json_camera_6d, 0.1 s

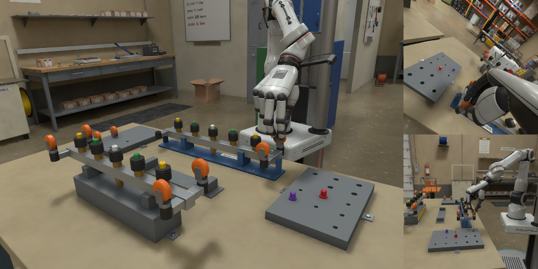R 231 -9 841, 1 95 30, -62 24 -74, 9, tips 21 49 176, 34 80 178, 8 80 178, -15 61 79, -32 60 72. Base. Camera 402, -5 -94 -33
{"arm": {"position": [0.231, -0.009, 0.841], "rotation": [0.781, 0.177, -0.599, -0.624, 0.241, -0.743], "gripper": 0.009, "thumb": [0.021, 0.049, 0.176], "index": [0.034, 0.080, 0.178], "middle": [0.008, 0.080, 0.178], "ring": [-0.015, 0.061, 0.079], "little": [-0.032, 0.060, 0.072]}, "base": [0.000, 0.000, 0.000]}

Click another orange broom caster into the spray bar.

{"arm": {"position": [0.235, -0.006, 0.847], "rotation": [0.781, 0.172, -0.600, -0.624, 0.178, -0.761], "gripper": 0.000, "thumb": [0.023, 0.073, 0.168], "index": [0.032, 0.069, 0.174], "middle": [0.008, 0.067, 0.172], "ring": [-0.015, 0.061, 0.079], "little": [-0.031, 0.059, 0.073]}, "base": [0.000, 0.000, 0.000]}
